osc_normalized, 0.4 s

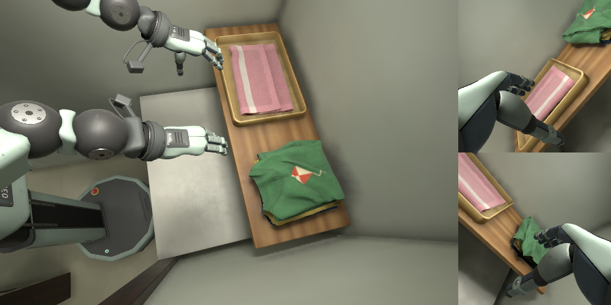R 549 -102 518, 24 -4 -97, 96 -17 24, 81, tips 13 -10 103, 18 87 105, 3 90 105, -10 90 102. L 614 93 517, 24 -5 -97, -94 25 -24, 81, tips 12 10 103, 18 -89 104, 4 -89 105, -11 -90 103. Base. Camera 511 -257 965, 20 26 -94, 93 -35 10

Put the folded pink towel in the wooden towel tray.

[0.017, 0.000, -0.008, 0.000, 0.000, 0.000, -0.99, 0.000, 0.000, 0.000, 0.000, 0.000, 0.000, 0.000, 0.000, 0.000, 0.000, 0.000, 0.000, 0.017, 0.000, -0.008, 0.000, 0.000, 0.000, -1.00, 0.000, 0.000, 0.000, 0.000, 0.000, 0.000, 0.000, 0.000, 0.000, 0.000, 0.000, 0.000, -0.002, 0.001, 0.000]
